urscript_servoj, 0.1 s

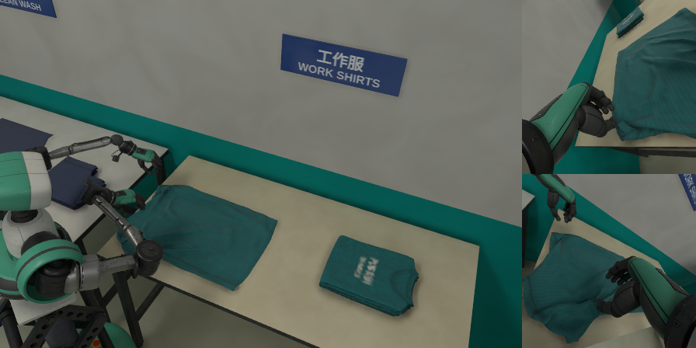R joints 73 8 -79 117 25 -108 85, 383 111 1033, 17 2 -98, 98 8 17, 47, tips 15 16 124, 21 78 125, 4 78 126, -13 78 122, -28 80 109. L joints 54 65 -52 79 106 -47 -46, 582 356 958, 18 -11 -98, -74 64 -21, 12, tips 16 -35 123, 21 -62 125, 4 -63 125, -13 -64 122, -28 -66 109. Torso joints 304. Base. Camera 25 -1233 2336, 45 61 -65, 81 -58 2
servoj([1.2703, 0.1320, -1.3857, 2.0437, 0.4380, -1.8865, 1.4890]) # right
rq_move(130) # right
set_thumb([0.015, 0.016, 0.124]) # right
set_index([0.021, 0.078, 0.125]) # right
set_middle([0.004, 0.078, 0.126]) # right
set_ring([-0.013, 0.078, 0.122]) # right
set_little([-0.028, 0.080, 0.109]) # right
servoj([0.9369, 1.1394, -0.9007, 1.3805, 1.8414, -0.8251, -0.7966]) # left
rq_move(223) # left
set_thumb([0.016, -0.035, 0.123]) # left
set_index([0.021, -0.062, 0.125]) # left
set_middle([0.004, -0.063, 0.125]) # left
set_ring([-0.013, -0.064, 0.122]) # left
set_little([-0.028, -0.066, 0.109]) # left
set_torso([0.304])
set_base([0.000, 0.000, 0.0000])

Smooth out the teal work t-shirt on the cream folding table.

set_thumb([0.015, 0.015, 0.124]) # right
set_index([0.021, 0.078, 0.126]) # right
set_middle([0.004, 0.078, 0.125]) # right
set_ring([-0.013, 0.077, 0.121]) # right
servoj([0.9469, 1.0696, -0.9194, 1.3011, 1.8251, -0.9129, -0.8983]) # left
rq_move(216) # left
set_thumb([0.015, -0.035, 0.123]) # left
set_ring([-0.013, -0.063, 0.122]) # left
set_little([-0.028, -0.065, 0.109]) # left
set_base([0.000, 0.000, 0.0001])
